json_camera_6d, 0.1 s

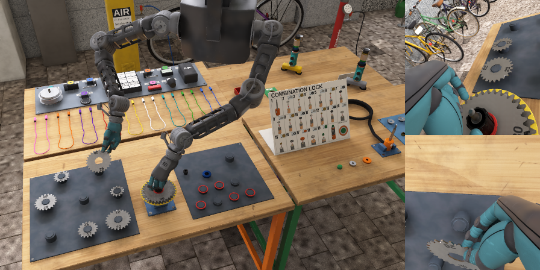R -440 71 1737, -28 78 -56, 5 59 81, 0, tips 15 42 124, 24 52 124, 7 55 125, -10 43 56. L -178 202 1574, -15 74 65, 52 -50 69, 30, tips 16 -16 107, 16 -78 108, 6 -44 74, -10 -40 66. Base. Camera 1303, 2 -76 -65
{"right": {"position": [-0.440, 0.071, 1.737], "rotation": [-0.957, -0.201, 0.207, 0.050, 0.591, 0.805], "gripper": 0.000, "thumb": [0.015, 0.042, 0.124], "index": [0.024, 0.052, 0.124], "middle": [0.007, 0.055, 0.125], "ring": [-0.010, 0.043, 0.056]}, "left": {"position": [-0.178, 0.202, 1.574], "rotation": [-0.840, -0.444, 0.312, 0.522, -0.502, 0.690], "gripper": 0.030, "thumb": [0.016, -0.016, 0.107], "index": [0.016, -0.078, 0.108], "middle": [0.006, -0.044, 0.074], "ring": [-0.010, -0.040, 0.066]}, "base": [0.000, 0.000, 0.000]}

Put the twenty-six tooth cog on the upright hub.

{"right": {"position": [-0.399, 0.078, 1.711], "rotation": [-0.953, -0.207, 0.220, 0.056, 0.595, 0.802], "gripper": 0.000, "thumb": [0.018, 0.067, 0.112], "index": [0.021, 0.042, 0.120], "middle": [0.006, 0.048, 0.122], "ring": [-0.010, 0.043, 0.056]}, "left": {"position": [-0.165, 0.185, 1.557], "rotation": [-0.839, -0.441, 0.319, 0.526, -0.501, 0.688], "gripper": 0.030, "thumb": [0.016, -0.016, 0.107], "index": [0.016, -0.078, 0.108], "middle": [0.006, -0.044, 0.075], "ring": [-0.010, -0.040, 0.066]}, "base": [0.000, 0.000, 0.000]}
